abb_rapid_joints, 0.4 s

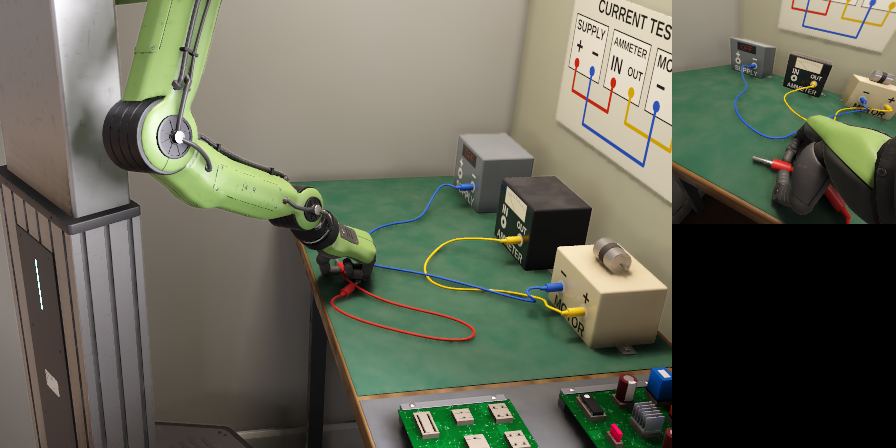R joints -37 15 99 -19 48, 264 -230 -3, 19 30 -94, 88 -47 3, 3, tips 17 32 107, 19 57 109, 6 44 74, -10 40 66. Torso joints 851. Base. Camera -579 -1092 670, 62 66 -43, 74 -67 4
MoveAbsJ [-37.4,14.7,98.8,-18.5,47.9], vmax, fine, tool0;
g_MoveTo 3.2;
Set_thumb [17.4,32.3,106.6];
Set_index [18.6,57.2,108.6];
Set_middle [6.4,43.7,74.0];
Set_ring [-10.0,40.0,66.3];
Set_torso [850.9];
Set_base [0.0,0.0,0.0];

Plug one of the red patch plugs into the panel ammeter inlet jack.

MoveAbsJ [-38.2,15.2,100.9,-19.8,48.5], vmax, fine, tool0;
g_MoveTo 0.2;
Set_thumb [18.9,41.4,101.7];
Set_index [20.6,49.3,103.4];
Set_middle [6.5,43.8,69.2];
Set_ring [-10.0,40.1,61.1];
